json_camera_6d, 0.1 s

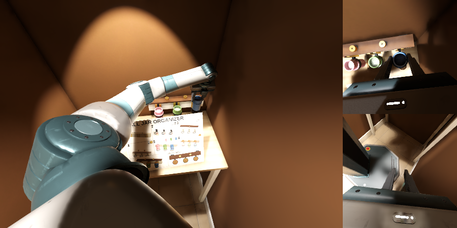R 219 748 599, -24 17 96, 85 -45 29, 30. L 165 -95 949, -4 40 91, 99 -9 9, 52. Base. Head 48 46. Camera 1651, 0 -69 -72
{"right": {"position": [0.219, 0.748, 0.599], "rotation": [-0.476, -0.878, 0.039, 0.846, -0.446, 0.294], "gripper": 0.030}, "left": {"position": [0.165, -0.095, 0.949], "rotation": [-0.118, -0.910, 0.397, 0.992, -0.090, 0.087], "gripper": 0.052}, "base": [0.000, 0.000, 0.000], "head": [0.844, 0.802]}

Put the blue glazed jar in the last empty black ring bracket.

{"right": {"position": [0.219, 0.748, 0.599], "rotation": [-0.476, -0.878, 0.039, 0.846, -0.446, 0.294], "gripper": 0.030}, "left": {"position": [0.163, -0.093, 0.952], "rotation": [-0.118, -0.910, 0.397, 0.992, -0.091, 0.086], "gripper": 0.042}, "base": [0.000, 0.000, 0.000], "head": [0.843, 0.802]}
